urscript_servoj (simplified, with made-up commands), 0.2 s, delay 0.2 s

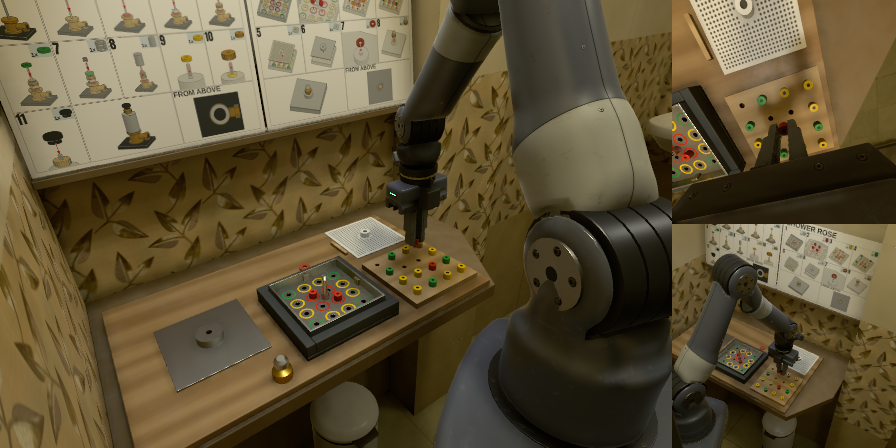R joints 45 38 101 -1 42 -17, 340 -282 87, -1 0 -100, -46 -89 1, 13. Torso joints 520. Base. Camera 109 390 492, 46 -75 -47, -87 -50 -5
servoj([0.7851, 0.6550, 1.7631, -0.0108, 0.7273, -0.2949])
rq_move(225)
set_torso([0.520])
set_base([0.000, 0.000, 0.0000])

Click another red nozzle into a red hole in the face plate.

servoj([0.5834, 0.5576, 1.8350, -0.0037, 0.7562, -0.0125])
rq_move(254)
set_base([0.000, 0.000, -0.0001])
